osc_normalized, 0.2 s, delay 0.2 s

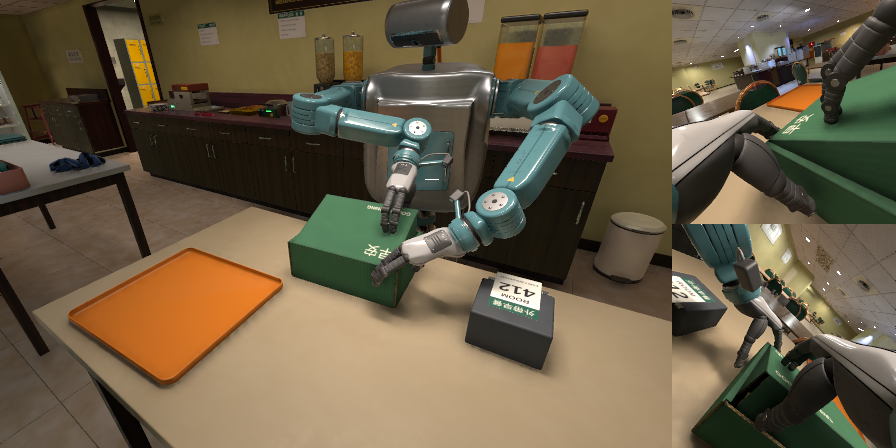R 530 22 127, 26 -2 -97, 96 -10 26, 79, tips 16 -1 124, 21 91 125, 5 93 125. L 631 48 69, -19 -49 -85, -78 60 -17, 94, tips 15 8 124, 21 -98 126, 4 -103 125. Base. Camera 1181 153 458, -82 -35 -45, -38 92 -3

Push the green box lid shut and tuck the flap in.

[-0.032, 0.002, -0.034, 0.024, 0.150, 0.008, -0.76, 0.001, -0.010, 0.000, 0.001, 0.012, 0.002, 0.001, 0.014, 0.002, 0.013, 0.158, 0.091, -0.005, -0.118, 0.084, -0.41, 0.001, -0.044, 0.004, 0.000, -0.016, -0.001, 0.000, 0.054, 0.000, 0.000, 0.000, 0.000]
